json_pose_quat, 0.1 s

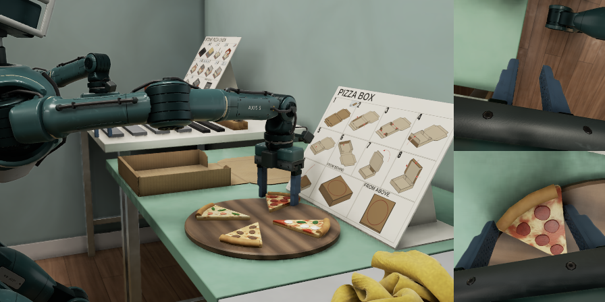R 610 -277 827, 1 0 -100, 39 -92 0, 84. L 296 257 906, 0 -17 -98, -100 -1 0, 28. Base. Camera 57 -1303 1198, 37 90 -22, 92 -38 0
{"right": {"position": [0.610, -0.277, 0.827], "rotation": [0.001, 0.980, 0.200, 0.002], "gripper": 0.084}, "left": {"position": [0.296, 0.257, 0.906], "rotation": [0.062, 0.709, -0.700, 0.061], "gripper": 0.028}, "base": [0.000, 0.000, 0.000]}

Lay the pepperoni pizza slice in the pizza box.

{"right": {"rotation": [0.002, 0.980, 0.200, 0.003], "gripper": 0.081}, "left": {"position": [0.297, 0.257, 0.906], "rotation": [0.063, 0.710, -0.699, 0.060]}}
